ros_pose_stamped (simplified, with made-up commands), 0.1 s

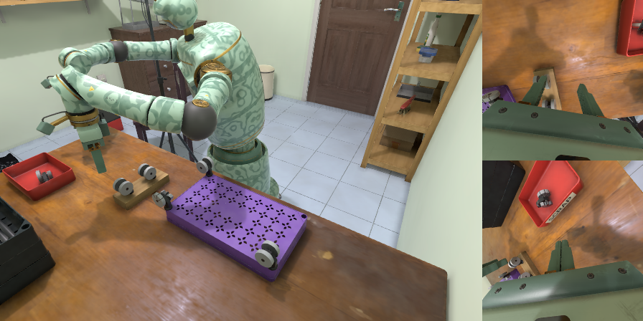R 625 145 129, 19 44 -88, 16 -89 -42, 0. L 540 407 131, 3 0 -100, 24 -97 1, 60. Base. Camera 377 1095 549, -28 -77 -57, -94 34 0
right_pose: {position: {x: 0.6247, y: 0.1455, z: 0.1287}, orientation: {x: -0.967, y: -0.058, z: -0.112, w: 0.223}}
right_gripper: {position: 0.0000}
left_pose: {position: {x: 0.5399, y: 0.4067, z: 0.1305}, orientation: {x: 0.993, y: 0.119, z: 0.016, w: 0.001}}
left_gripper: {position: 0.0604}
base: {forward: 0.0000, left: 0.0000, turn_left: 0.000}

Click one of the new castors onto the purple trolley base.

right_pose: {position: {x: 0.6246, y: 0.1456, z: 0.1288}, orientation: {x: -0.967, y: -0.058, z: -0.112, w: 0.223}}
right_gripper: {position: 0.0050}
left_pose: {position: {x: 0.5052, y: 0.4294, z: 0.1298}, orientation: {x: 0.968, y: 0.252, z: 0.007, w: 0.005}}
